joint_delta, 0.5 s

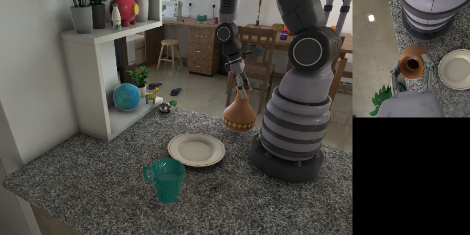R joints 17 33 146 -20 26 1, 162 -80 164, -43 -3 -90, -5 100 -1, 49. Camera 9 702 493, 40 -77 -49, -88 -47 2

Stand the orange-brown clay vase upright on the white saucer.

R500460499525539472486
